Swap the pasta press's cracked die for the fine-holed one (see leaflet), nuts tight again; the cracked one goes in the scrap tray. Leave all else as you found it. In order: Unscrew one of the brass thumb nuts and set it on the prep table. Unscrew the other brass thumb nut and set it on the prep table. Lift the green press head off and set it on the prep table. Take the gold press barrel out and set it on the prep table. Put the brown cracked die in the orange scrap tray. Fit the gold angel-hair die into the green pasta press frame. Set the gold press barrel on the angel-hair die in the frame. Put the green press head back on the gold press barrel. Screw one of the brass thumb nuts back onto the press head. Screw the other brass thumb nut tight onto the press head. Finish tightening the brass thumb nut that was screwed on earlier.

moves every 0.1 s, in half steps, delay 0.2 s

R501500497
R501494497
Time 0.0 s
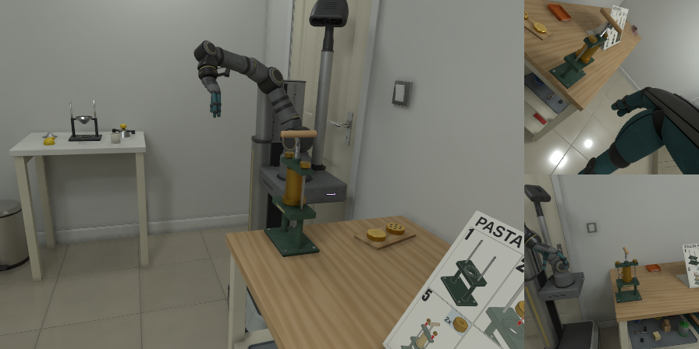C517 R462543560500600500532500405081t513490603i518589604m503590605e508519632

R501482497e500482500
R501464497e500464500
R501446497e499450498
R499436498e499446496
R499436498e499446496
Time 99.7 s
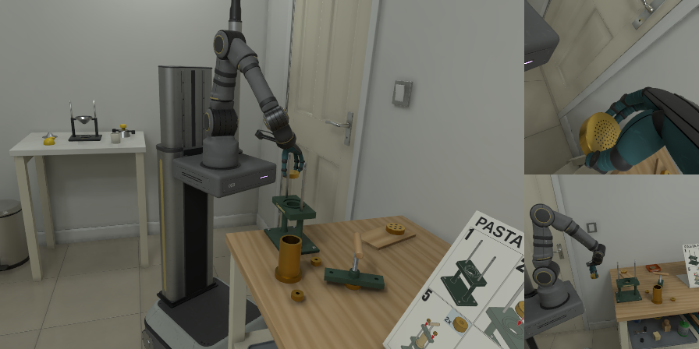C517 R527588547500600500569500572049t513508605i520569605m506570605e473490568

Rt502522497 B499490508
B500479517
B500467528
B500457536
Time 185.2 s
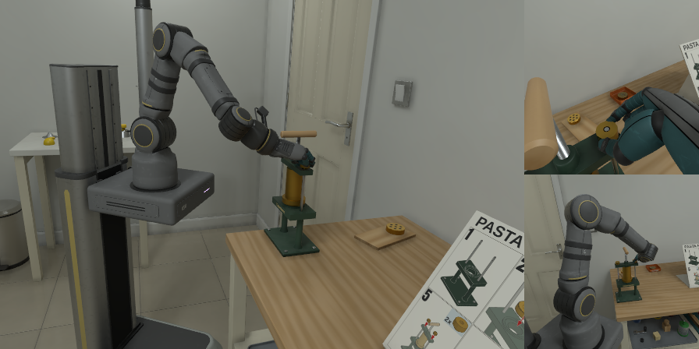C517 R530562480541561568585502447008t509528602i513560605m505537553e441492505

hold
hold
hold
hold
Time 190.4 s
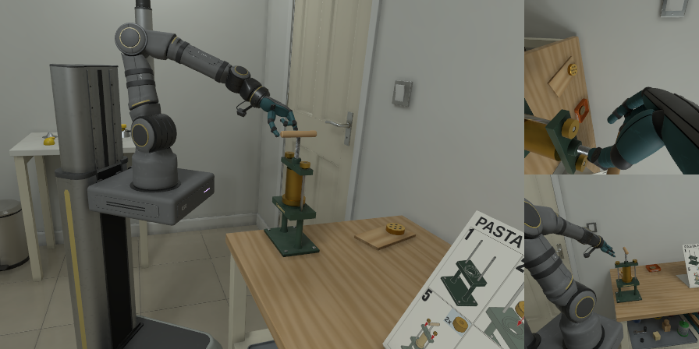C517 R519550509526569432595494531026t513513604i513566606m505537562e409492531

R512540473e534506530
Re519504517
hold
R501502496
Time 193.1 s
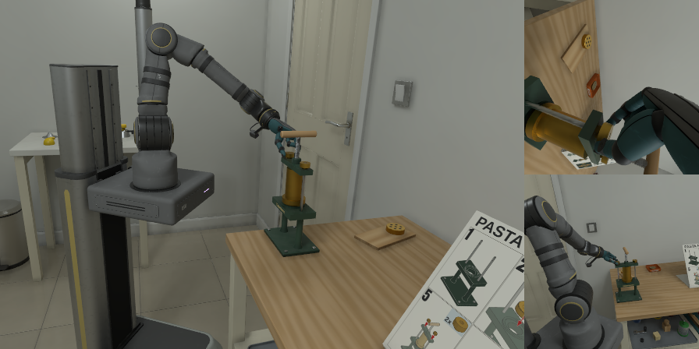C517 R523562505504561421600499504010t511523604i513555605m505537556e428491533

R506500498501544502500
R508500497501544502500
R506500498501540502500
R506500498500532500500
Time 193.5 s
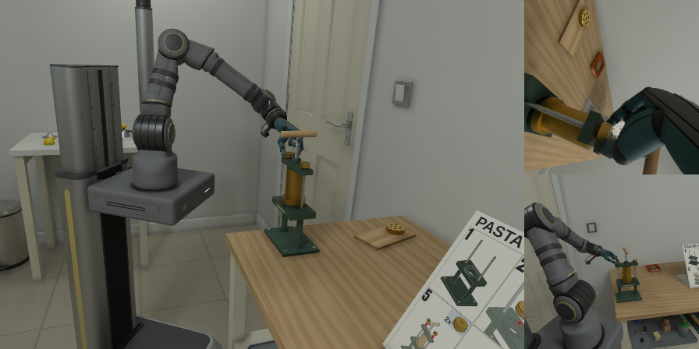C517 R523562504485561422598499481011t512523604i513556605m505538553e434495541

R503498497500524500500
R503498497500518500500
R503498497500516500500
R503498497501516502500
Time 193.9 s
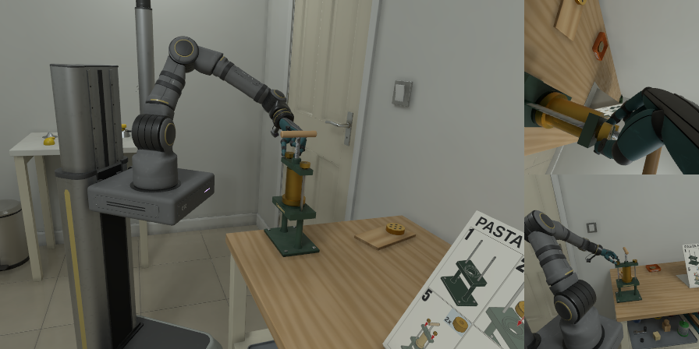C517 R523562505471561426593500463011t511523604i513556604m505538553e440499547

R503498497501516502500
R503498497501516502500t511545469i511455468
R503498497500516500500
R503498497500518500500
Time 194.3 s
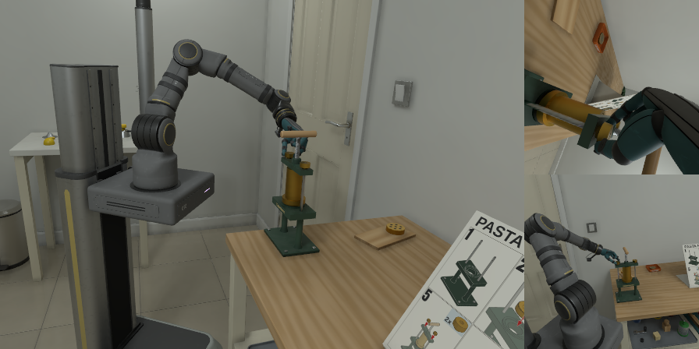C517 R523562504465561429590500456011t511523604i513555604m505538553e443501549

R503498497500518500500
R503498497500516500500
R503498497500520500500e528514501
R505498496500530500500
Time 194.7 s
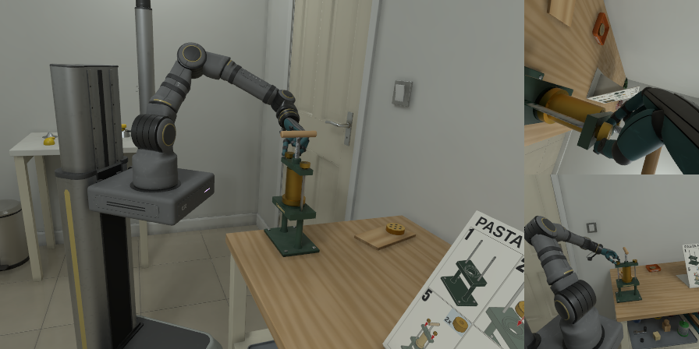C517 R523562504459561432586500449011t512523604i513555604m505538553e445504550

R505498496501538502500
R504500494501544502500
R505500496501538502500
hold
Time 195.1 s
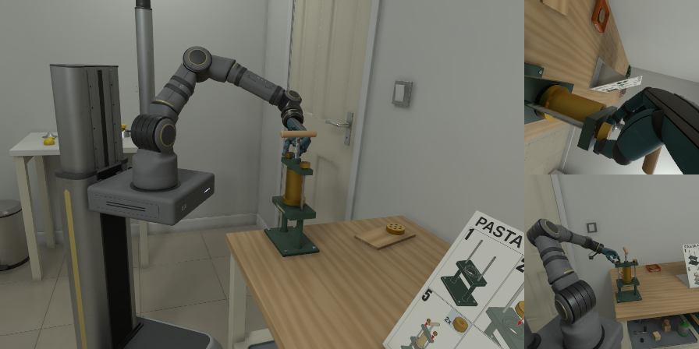C517 R523562504449561439576500435011t511523604i513555604m505538553e452508551

hold
hold
Rt512546468i511456469
hold
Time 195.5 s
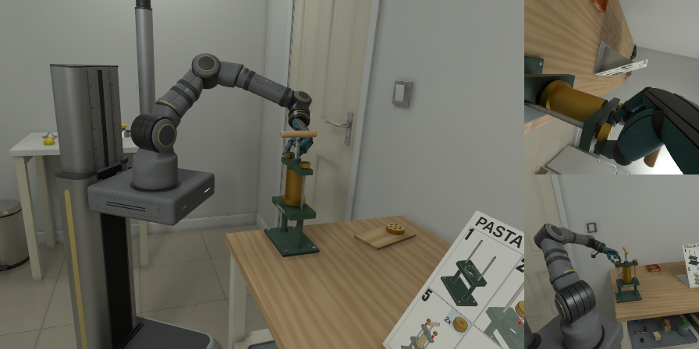C517 R523563504442561446568500427011t510523604i513555604m505538553e456511552

Rt510540478i508463480
Rt503515496i502486496
R501498497502502499500t500499500i500501500
R499498498
R499498498500504500500t501500499i500502500
Rt501499499i500502500
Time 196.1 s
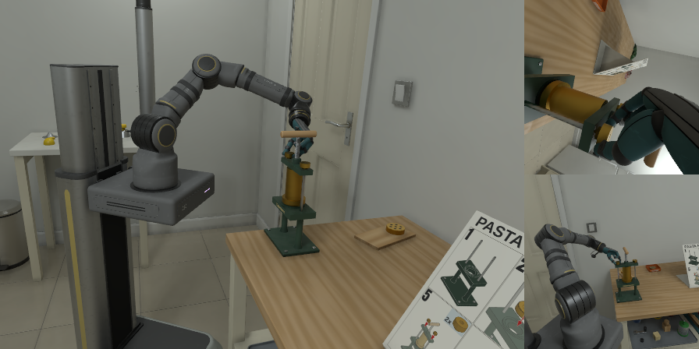C517 R524563504442561446568500426014t510521605i513556604m505538553e456511552

Rt501495499i500506500m500500501
Rt502493500i500508501m500499505
Rt502496501i500506501m500498506
Rt501500501i500501501m500499506
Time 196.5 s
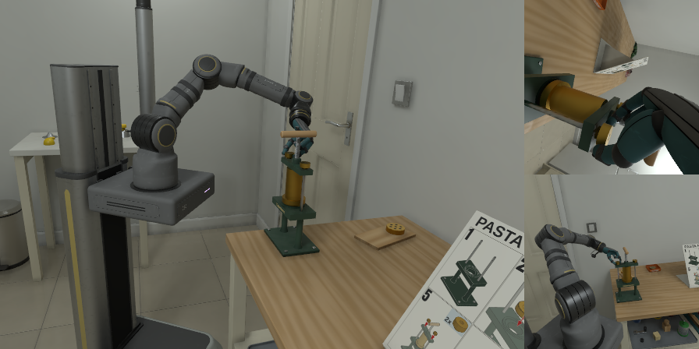C517 R523562504441561447567500425018t511518604i513560604m505538553e457511552

Ri500498500m500500505
Ri500497500
hold
R499498496
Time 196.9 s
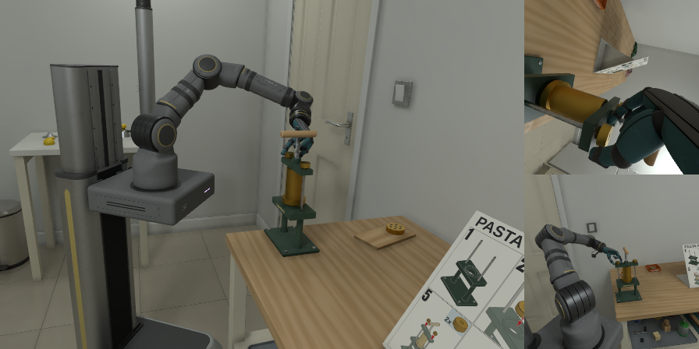C517 R523562504441561447566500425022t512515605i513564605m505536561e457511552

hold
hold
R499500498
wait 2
R508480506t501495500i500506500
R511460513t501489500i500511500
R498434520t500485500i500515500
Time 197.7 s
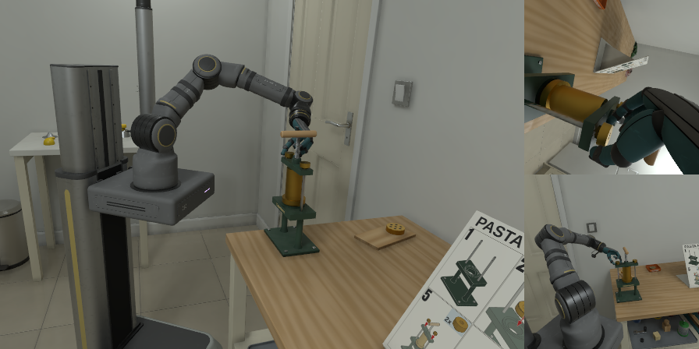C517 R523562504441561447566500425022t512516605i513563605m505537562e457511552

R478416522t500483500i500517500e468466486
R451406513t500483498i500516498
R431402497
R424406470
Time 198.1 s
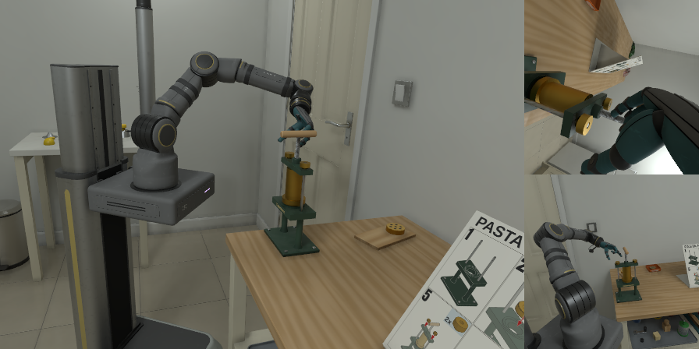C517 R522552508441561447567500425050t513498605i513583606m505537562e455509551

R424414442
R428430417e428438417
R433444400
R443464404
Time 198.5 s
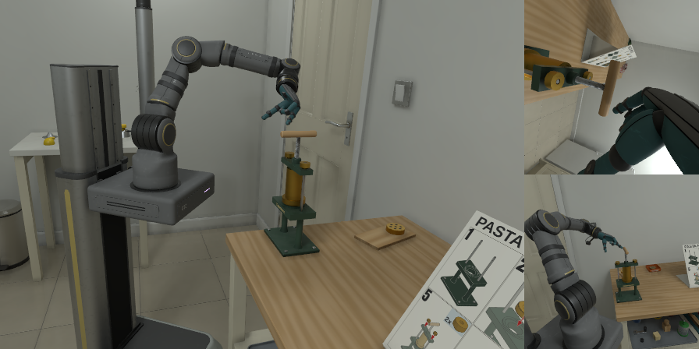C517 R511537503441561447567499425059t513490603i513586605m505537562e443499545

R452480413e459464377
R462492422e478478330
R465498417e486498297
R460498404e476514316
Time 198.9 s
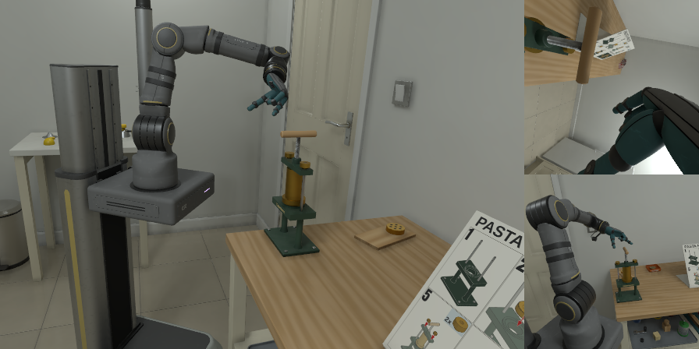C517 R501530488441561447566500425060t513489603i513586605m505537562e433491528

R457494401e459520366
R458490411e454518412
R469492437e463514449
R483496464500500500500e478508474
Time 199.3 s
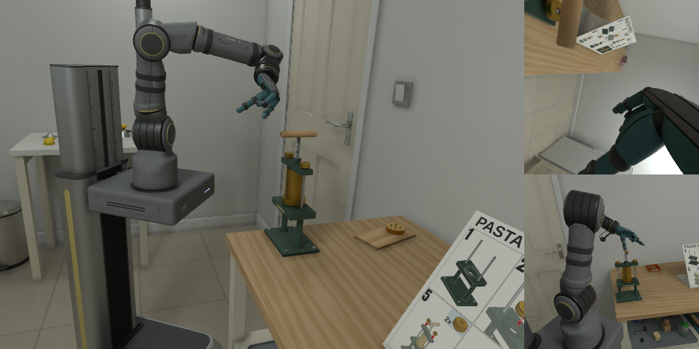C517 R495530474441561447567500425060t513489603i513586605m505537562e430491498

R492498484
hold
hold
hold
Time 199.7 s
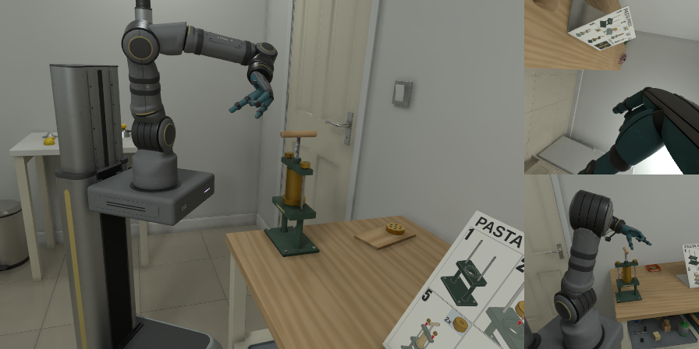C517 R492529468441561447567500425060t513489603i513586605m505537562e425493492

hold
hold
R502500499
hold
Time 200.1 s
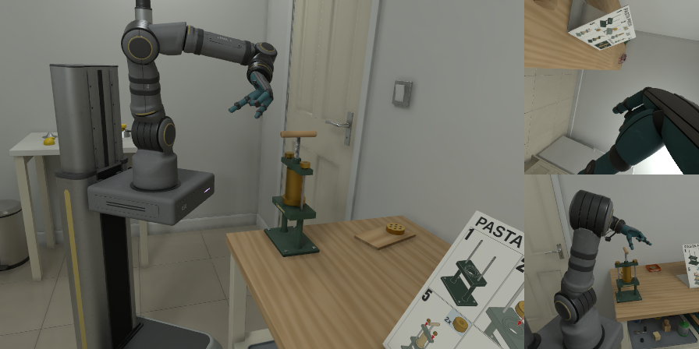C517 R492529468441561447567500425060t513489603i513586605m505537562e425493492

hold
R502500499
hold
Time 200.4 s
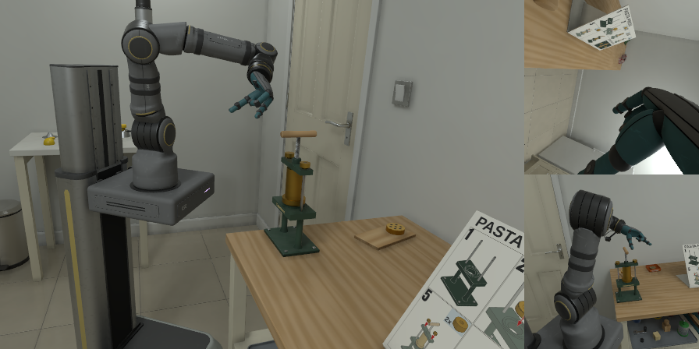C517 R492529468441561447567500425060t513489603i513586605m505537562e425493492

hold
hold
hold
hold
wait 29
done
